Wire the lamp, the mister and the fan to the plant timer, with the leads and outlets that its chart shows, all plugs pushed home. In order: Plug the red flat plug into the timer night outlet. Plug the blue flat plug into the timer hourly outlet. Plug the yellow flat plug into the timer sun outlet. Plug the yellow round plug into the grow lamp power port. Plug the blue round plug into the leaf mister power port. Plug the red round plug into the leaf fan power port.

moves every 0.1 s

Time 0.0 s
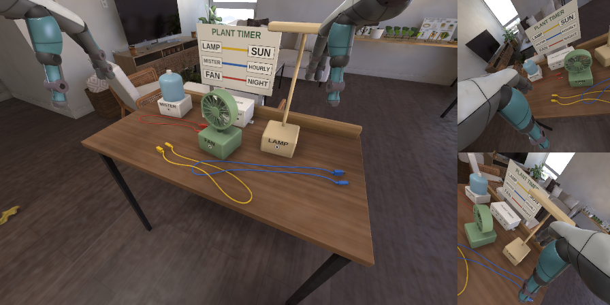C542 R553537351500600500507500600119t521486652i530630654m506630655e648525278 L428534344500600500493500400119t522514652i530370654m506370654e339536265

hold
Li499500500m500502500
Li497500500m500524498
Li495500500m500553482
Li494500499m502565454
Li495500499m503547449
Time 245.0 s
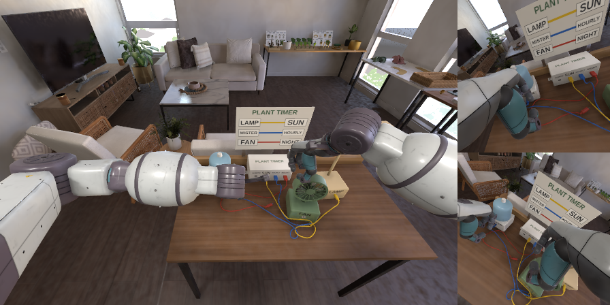C542 R562617355494599485481514597009t524537633i526580635m509554592e657583265 L513647360517598507526502403009t524463634i526421635m509445593e395587324

R529493503507483497500 L546538492500490508500e571531516
R529498505507483497500 L544540497500490507500e569529511
R529501508507483497500 L543540502500491506500e566526506
R527507510507483496500 L538540508501494505500e555522501
R525511512507483496500 L533538512e542518498
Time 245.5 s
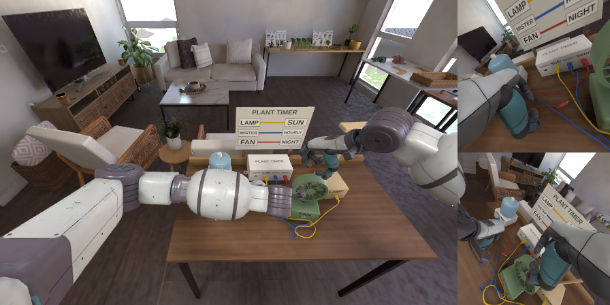C542 R577616359504600497452505588009t524537633i526580635m509554592e663576254 L534667359505600509541506409009t524463634i526421635m509445593e428602329

R521515513507483497500 L524531514e528512497
R518517513506485497500 L515525513e518509497
R511511509505490498500 L508514509e508504499
L503506504500500499500
R500501500
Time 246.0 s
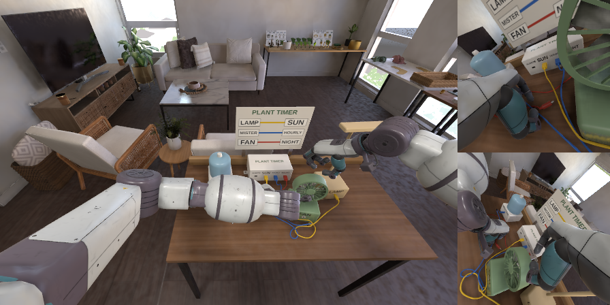C542 R585622365508599507434500575009t524537633i526580635m509554592e665575250 L542678364504600509541506409009t524463634i526421635m509445593e437606328

L499499501
hold
hold
R500500499
R499501498 L501500499
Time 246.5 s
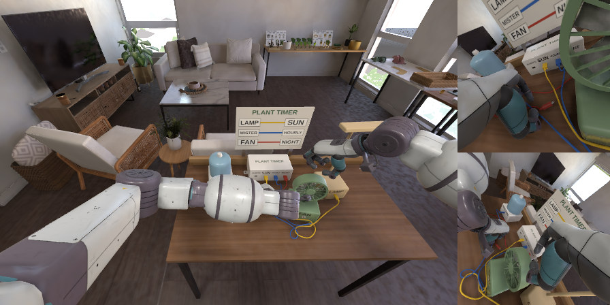C542 R585622364508599507434500575009t524537633i526580635m509554592e665575250 L542678364505599509541506409009t524463634i526421635m509445593e437606328

R498501497
L500501499
hold
hold
hold
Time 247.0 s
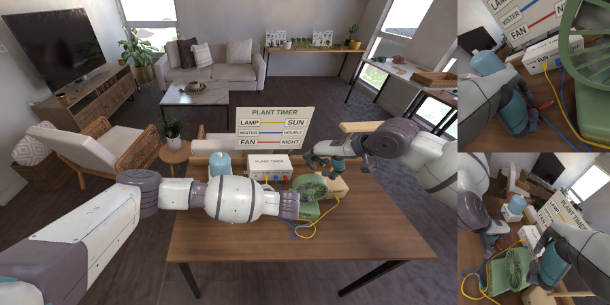C542 R584622364508599507434500576009t524537633i526580635m509554592e665575250 L542678364505599509541506409009t524463634i526421635m509445593e437606328

L506506505
L512513510500499500500
L512520509
L508522506
L504518503500500500500e507504497
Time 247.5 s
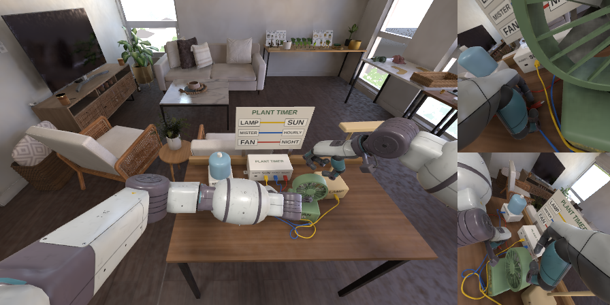C542 R584623364508599507434500576009t524537633i526580635m509554592e665575250 L547686367504600508542506409009t524463634i526421635m509445593e443609326

L501510502
L499504501
hold
L499504500
hold
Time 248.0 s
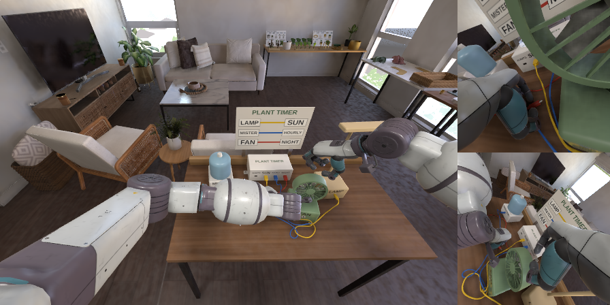C542 R584623364508599507434500576009t524537633i526580635m509554592e665575251 L547687368505600508542506409008t525462632i526421635m509445593e444609327

Lt499498501i500502500
Lt500495501i501505500
hold
Li501505500
Li500505500
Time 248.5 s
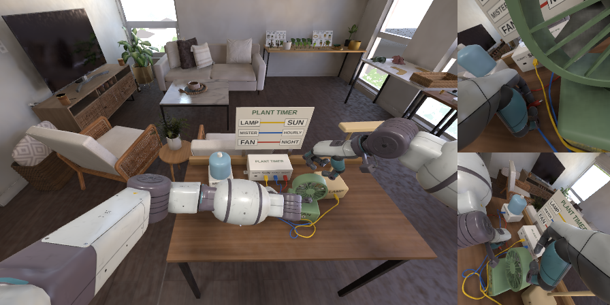C541 R584623364508599507434500576009t524537633i526580635m509554592e665575251 L547687368505600508542506409002t524458633i527427635m509445593e444609327

Li500505500
Lt500497501i500502500
Lt500498499i501503498m500500499
Lt501490496i502510495m500500496
Lt502483492i503517491
Lt502482491i503517490m500500496
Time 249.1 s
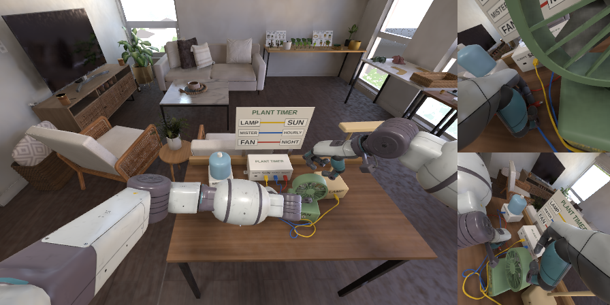C542 R584623364508599507434500576009t524537633i526580635m509554592e665575251 L547687368505600508542506409000t524457632i528432634m509445590e444609327

Lt502482492m500500496
Li502517490m500500496
Lm500500496
Lt503481491m500500496
hold
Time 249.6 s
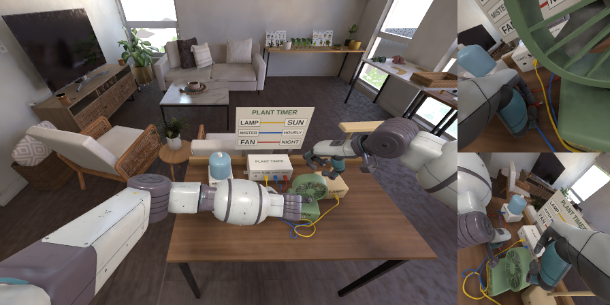C542 R584623364508599507434500576009t524537633i526580635m509554592e665575251 L547687368505600509542506409000t524456632i527432635m509445584e444609327

L498499501m500500496
L498494501
L499488501
L501483499500499500500i504518489m500499498
L502482491498497498500
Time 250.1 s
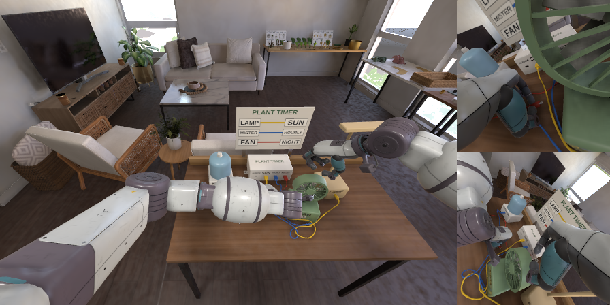C542 R585622364508599507434500576009t524537633i526580635m509554592e665575250 L547682368505600509542506410000t524456632i527432635m509445579e443608327

L504484482496494495500e497501499
L504487478493491493500
L505489479492489491500
R500501500 L506492479491487490500
L507494478491487490500
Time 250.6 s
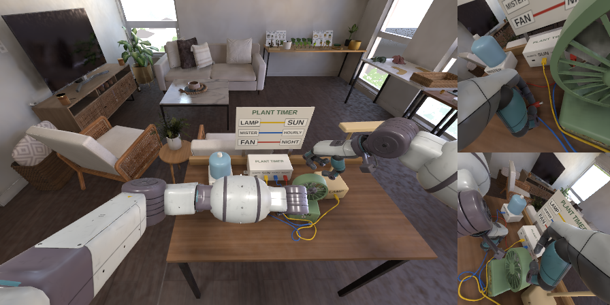C542 R585623364508599507434500576009t524537633i526580635m509554592e665575250 L550676357518598499556489418000t524456632i527432635m509444578e441612324

L508494477491488490500e498516489
L508495477491488490500e498516488
L508497477491487490500e498517486
L509498477491487489500
L509498477491488489500
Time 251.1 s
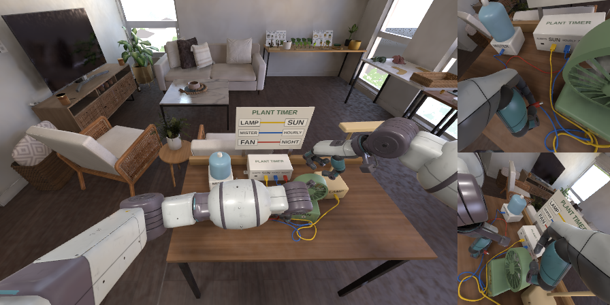C542 R585623364508599507434500576009t524537633i526580635m509554592e665575250 L555673345538592491569465436000t524456632i527432635m509444578e440621317

L509499477491488490500
L510500478491487490500
L511501478491487490500
L512501478491488490500e500519481
L512500478491488489500e500518480
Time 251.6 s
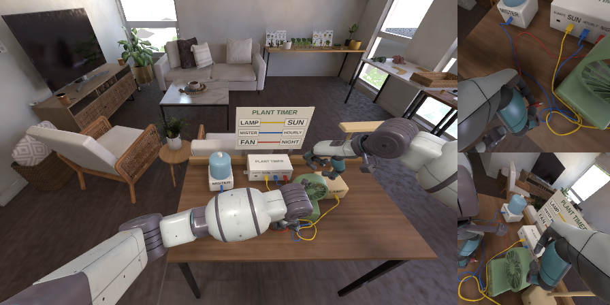C542 R585623364508599507434500576009t524537633i526580635m509554592e665575250 L561672333556581487572444460000t524456632i527432635m509444578e441632307

L512501479491487489500e500519478
L513502479491487490500
L515503480492488490500
L515503480492488489500
L517503481491487489500
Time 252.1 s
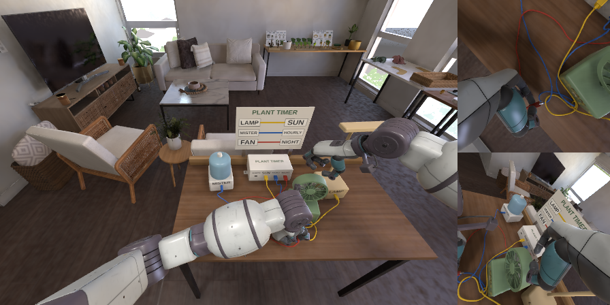C542 R585623364508599507434500576009t524537633i526580635m509554592e665575250 L569672323574567490566426486000t524456632i527432635m509444578e442642294

L518504484491488490500
L521505487493490492500
L521506490495493494500e511509485
L514503495498496496500
L505501499
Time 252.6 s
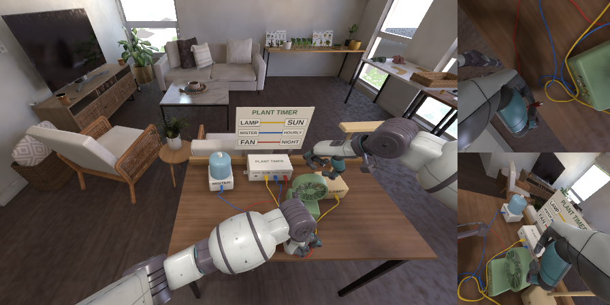C542 R584623364508599507434500576009t524537633i526580635m509554592e665575250 L579674317583556496556417505000t524456632i527432635m509444578e447649284

hold
L499500500
hold
hold
R500505501t500502500i501497500 L501498513500499500500
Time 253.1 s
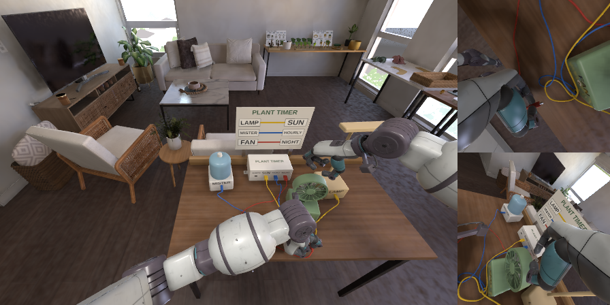C542 R585623364508599507434500576009t524537633i526580635m509554592e665575250 L579674317583556496556417504000t524456632i527432635m509444578e447649284

R500510503499500500500t500504500i501495500 L502496527499498500500
R500513504 L502495534e507490517
R500513504t500503500i500496500 L502498533
R500512503t500503499 L502500531
R500511501t500499499 L502502524
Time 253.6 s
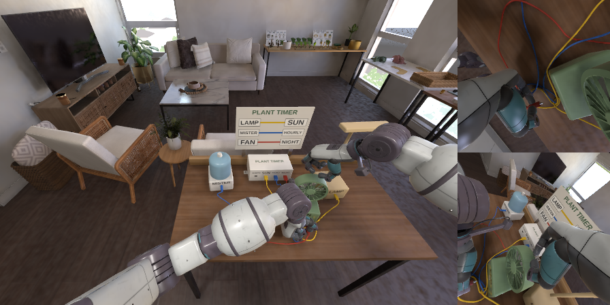C542 R584629365508600506434501575002t525542633i527574635m509554592e664578251 L580673332583556496556417506000t524456632i527432635m509444578e450645291

R500512500t500505497i501494497m500500498 L502505518
R500513500t500501500i500500501m500501501 L501508513
R500514500t500503499i500497499m500501500 L501509508
R501515500t500499502i499504503m500500501 L501508505
R501516499 L500507503
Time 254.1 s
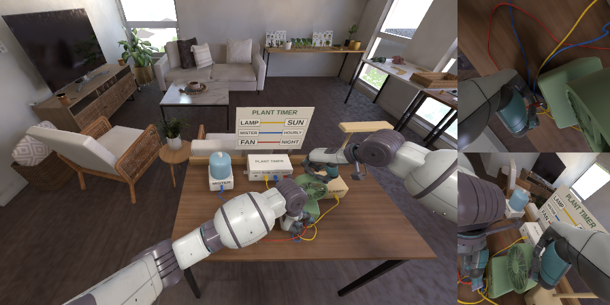C541 R585633367507599507435500576000t524545630i528570632m509555592e664579252 L581676340583556497556417506000t524456632i527432635m509444578e452643293

R501515499t500497503 L500505502
Rt500500502i499500502m500500499
Rt501503501i500497501m500499496
Rt501507499i501494499
Rm500500496
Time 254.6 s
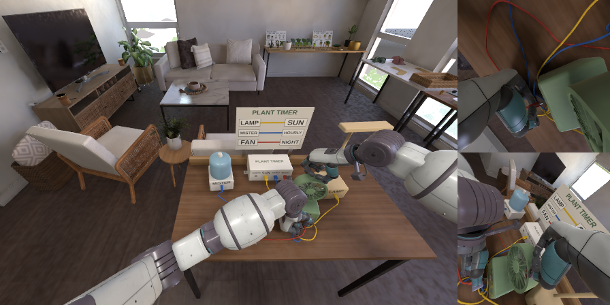C541 R585633366507600507435499576000t524548629i528567630m509553589e664580252 L581677339583556497556417506000t524456632i527432635m509444578e452644293

Rm500500496
Rt501501502i500499503m500500496
Rt501499502i500500503m500500496 L501499503
Rt501498503i499501504m500500496 L502498504
Rt501497504i499503504m500500496
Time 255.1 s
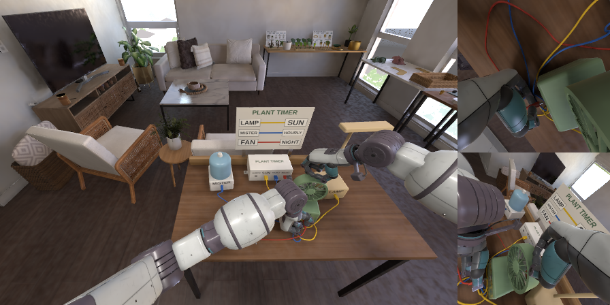C541 R585633366507600507435499576000t524549628i529566630m509554583e664580252 L581677340583556497556417506000t524456632i527432635m509444578e452644293

Ri499504504m500501497
Rt501496504m500502499
Rt500495504i498505505m500501502
Rm500500504
Rt500494505i498506505m500499505 L501501503
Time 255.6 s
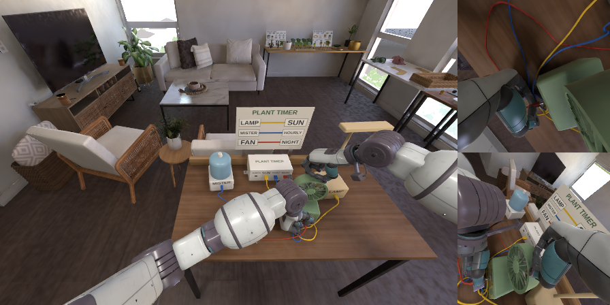C541 R585633366507600507434499576000t524549628i528567630m509555583e664580252 L581677340583556497556417506000t524456632i527432635m509444578e452644293

Rm500499505 L501503504501500501500
Rm500500504 L502503505e500497505
Rm500500503 L502501505
Rm500500503 L501500505
L501500505
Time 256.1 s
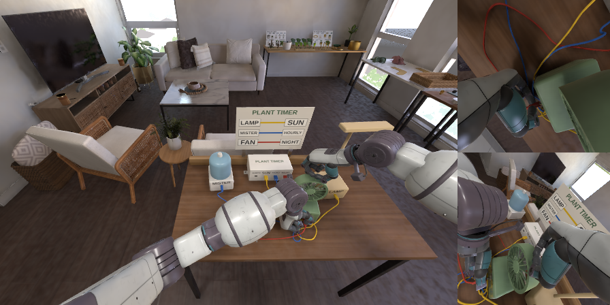C541 R585633366507600507434499576000t524549628i528567630m509554589e664579251 L581677341583556497557418505000t524456632i527432635m509444578e453643294

L501500505
L502500506
L502501506
L501501506
L501500505
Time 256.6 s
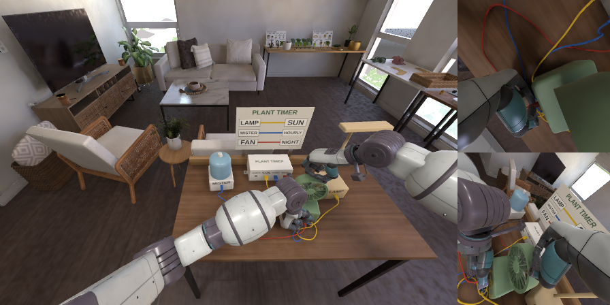C541 R585633366507600507435499576000t524549629i528567630m509554590e664579252 L582677343583556497556418505000t523455632i527431635m509444578e453642295

Ri499505505
Rm500500499
hold
L501501504
L501501505
L502501506
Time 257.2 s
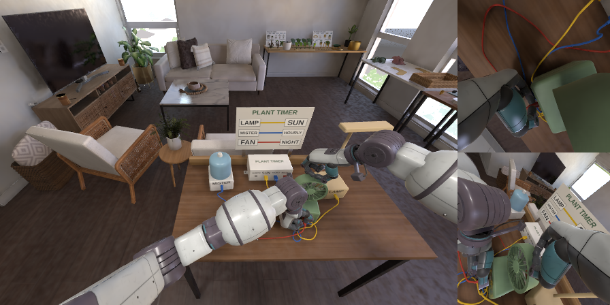C541 R585633366507600507435499576000t524549629i528567630m509554589e664579252 L582677343583556497556418505000t523455632i527431635m509444578e453642295

L502501507
L502501508
L502501508
Rm500500501 L502501509
hold
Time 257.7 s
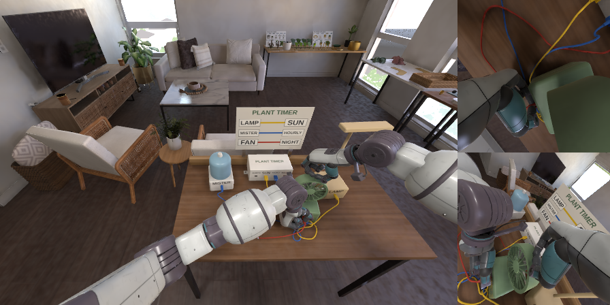C541 R585633366507600507435499576000t524549629i528567631m509554590e664579252 L582678345583556498556418505000t522455632i527431635m509444578e454642296

hold
L501500503
Rm500500501 L500500501
L500500500
L500501499
L500501498
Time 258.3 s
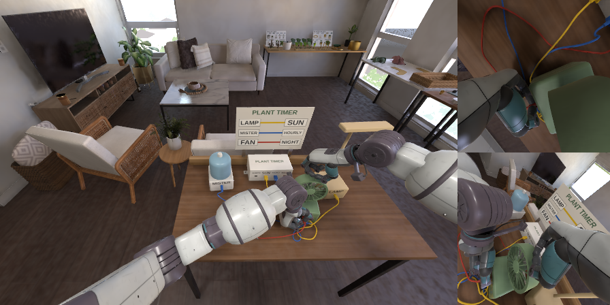C541 R585633366507600507434499576000t524549629i528567630m509554591e664579251 L582677344583556498556418505000t524456633i527432635m509444578e453642295

hold
hold
Ri498506505 L500501501t503481490
Rt500493505i498507505m500500501 L500500502t502487493i503512492m500501503
Rt500490505i498510505 Lt501498498i500499497m500502509
Rt500489505i498512505m499500502 Lt500506501i498490500m500499510
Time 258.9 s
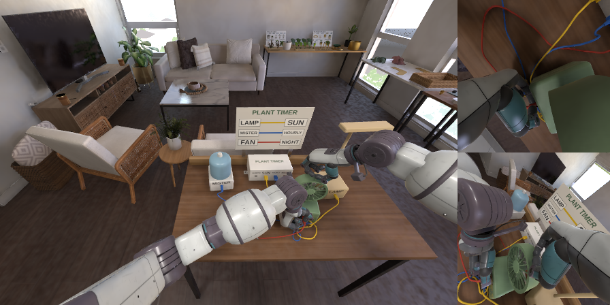C541 R585633366507600507434499576000t524547629i528569631m509554592e664579252 L582677344583556497556418505000t524456632i528429635m509446584e454642295

Rt501488505i498512505 Lt500508501i497489500m500500511
Rt501488506i498512506 Lt500508502i498490501
Rt500487506i497512506 Lt500503500i498494500
R501512500t500487507i497513507
R501510500t501488506i497512507
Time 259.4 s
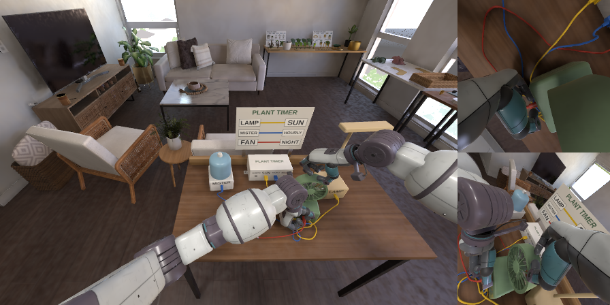C541 R584633366507600507434499575006t524539631i527578632m508554593e664579252 L582677344582557497557418505010t524463633i526419635m509446593e454642296

R501508500t501492504i499506504 L500502501i499498501
R501505500t501500501i500498501m500500498 L496499500
R501502500t501508498i501492498m501500496 L491494499
R500496500t501515495i502486495 L486488498i499500500
R499489500t501514495i502488495m500500496 L483482496i500502499e483498502
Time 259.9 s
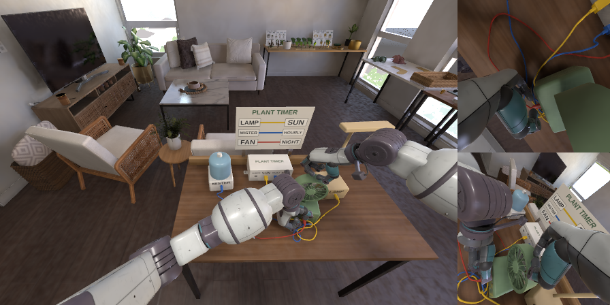C542 R584631365508600506434500575000t525547629i528568630m509554589e664579251 L577673342582557498557418505011t524463633i526418636m509446593e450642294

R499481499t499493503i498508504m500500503 L480476494e481496503
R499478497m500500503 L479471493i500502499e482496503
R501476492 L480468492i500501500e485496503
R503477485t500496502m500501502 L482468491e487497503
R504480477i500501500 L482468489499501500500e488497503
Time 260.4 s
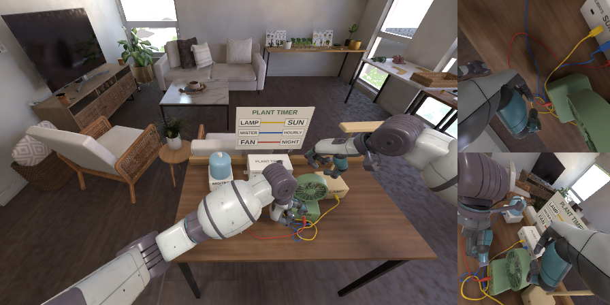C542 R585618361508599507434500576009t524537633i526579635m509554592e666574249 L567657339583556498556418505010t524463633i526420635m509446593e442640297

R504485474 L484470489e490497503
R502493482 L490481492e494498503
hold
hold
L501501502
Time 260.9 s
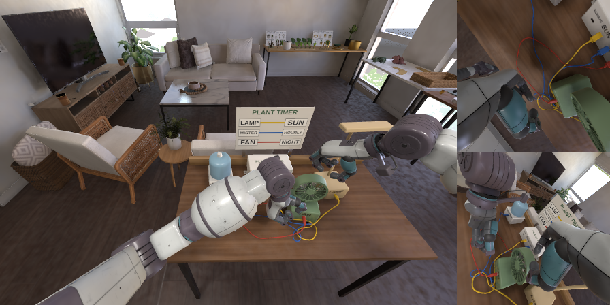C542 R585615355508599507434500576010t524537634i526579635m509555593e668569243 L563650336583556497556418505010t524463633i526420635m509446593e439640297

hold
R500500499
L500501498
R500500499 L499502497
L499503497
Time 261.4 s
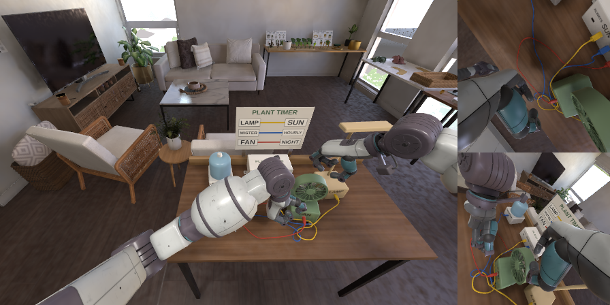C542 R585615355508599507434500576010t524537634i526579635m509555593e668568244 L563650336583556497556418505010t524463633i526420635m509446593e439640298

hold
hold
R501500497 L499499499500500499500t500501500i500499500
R506497486t500497500i499504500 L491494498504502496500t500505500i499496500
R512494474t500493500i499507500 L482488496508504492500t500508500i499492500
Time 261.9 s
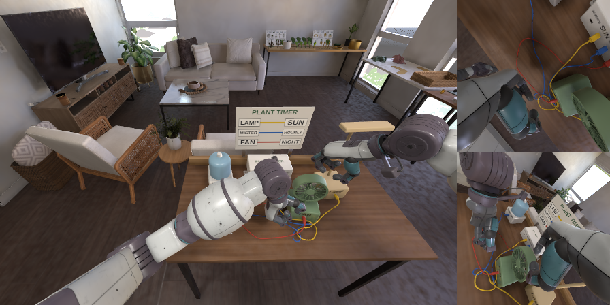C542 R587614351508599507434500576012t524535633i526581635m509555593e669567241 L560648335584553498553416501014t524466633i526417635m509446593e436640296

R516493466t500490500i499510500 L477483496510505490500t500510500i499490500
R518495465t500489502i499510501 L476482497510506490500t499511504i498490503
R520499467t497490506i498510506 L477483501509506490500t498508506i498491506
R522501471t498494505 L479485505508505489500e462498487
R519502477t498497503 L482488507506504491500t500503503
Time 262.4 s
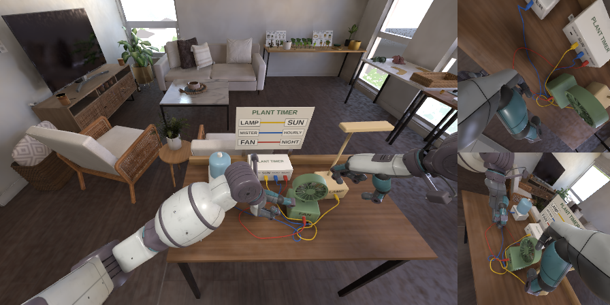C542 R597612335508599507434500576034t522521639i523596641m509555593e673547221 L549639336592538497537409482034t522479639i523403641m509446593e417640290

R513501483t499498502 L486490506504503494500
R507501491 L492495503502501497500
hold
R501501500t502500499
Rt502500499
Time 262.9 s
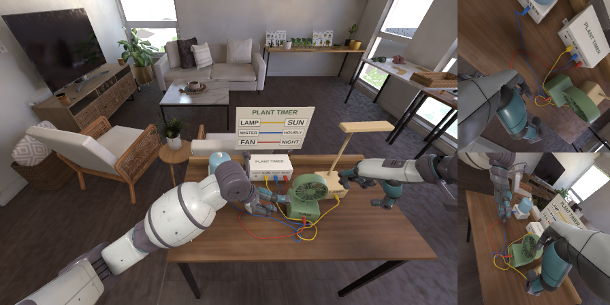C542 R600613331508599507434500575035t522520640i523596641m509555593e673539215 L547636337594535496533408479035t523480640i523403641m509446593e411640288

hold
L500500500
L500500501
R499500501
L500500501
hold
